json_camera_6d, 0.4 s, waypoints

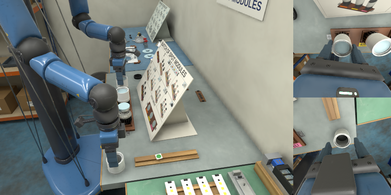R -108 184 689, 4 83 55, 10 55 -83, 74. L -126 -93 1055, 4 83 56, -8 56 -82, 58. Base. Camera 605, -4 -83 -56
{"right": {"position": [-0.108, 0.184, 0.689], "rotation": [0.995, -0.086, 0.059, 0.096, 0.549, -0.830], "gripper": 0.074}, "left": {"position": [-0.126, -0.093, 1.055], "rotation": [0.996, 0.013, -0.083, -0.076, 0.561, -0.825], "gripper": 0.058}, "base": [0.000, 0.000, 0.000]}

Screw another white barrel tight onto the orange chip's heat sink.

{"right": {"position": [-0.107, 0.184, 0.689], "rotation": [0.995, -0.086, 0.059, 0.096, 0.549, -0.830], "gripper": 0.074}, "left": {"position": [-0.125, -0.092, 1.055], "rotation": [0.849, 0.268, -0.455, -0.527, 0.490, -0.695], "gripper": 0.073}, "base": [0.000, 0.000, 0.000]}
